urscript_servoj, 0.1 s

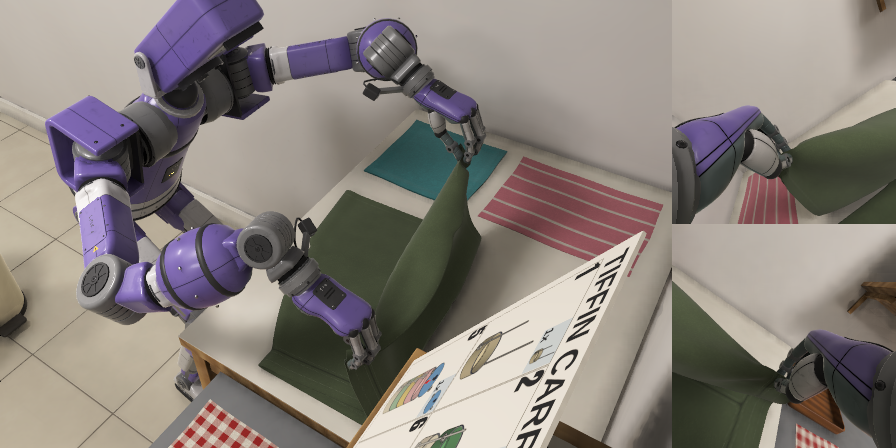R joints 114 42 -51 83 49 -76 31, 713 -251 954, 22 0 -97, 97 -1 22, 0, tips 19 44 122, 22 61 126, 4 59 126, -13 52 122. L joints 136 38 -70 92 54 -80 51, 680 142 1057, 34 0 -94, -94 1 -34, 0, tips 18 -46 121, 20 -60 126, 3 -56 125, -12 -52 122. Torso joints 257. Base. Camera 1023 -731 1744, -43 60 -68, 83 56 -3
servoj([1.9882, 0.7374, -0.8848, 1.4562, 0.8540, -1.3239, 0.5392]) # right
rq_move(254) # right
set_thumb([0.019, 0.044, 0.122]) # right
set_index([0.022, 0.061, 0.126]) # right
set_middle([0.004, 0.059, 0.126]) # right
set_ring([-0.013, 0.052, 0.122]) # right
servoj([2.3796, 0.6576, -1.2271, 1.6055, 0.9378, -1.3946, 0.8848]) # left
rq_move(255) # left
set_thumb([0.018, -0.046, 0.121]) # left
set_index([0.020, -0.060, 0.126]) # left
set_middle([0.003, -0.056, 0.125]) # left
set_ring([-0.012, -0.052, 0.122]) # left
set_torso([0.257])
set_base([0.000, 0.000, 0.0000])

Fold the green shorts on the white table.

servoj([2.0057, 0.6950, -0.8900, 1.3711, 0.8426, -1.2942, 0.5029]) # right
rq_move(255) # right
set_thumb([0.019, 0.066, 0.111]) # right
set_index([0.020, 0.041, 0.118]) # right
set_middle([0.005, 0.048, 0.121]) # right
set_ring([-0.013, 0.053, 0.122]) # right
servoj([2.3765, 0.6272, -1.2295, 1.5400, 0.9191, -1.3686, 0.8636]) # left
set_thumb([0.018, -0.065, 0.111]) # left
set_index([0.020, -0.041, 0.117]) # left
set_middle([0.005, -0.050, 0.121]) # left
set_base([-0.013, 0.000, 0.0001])
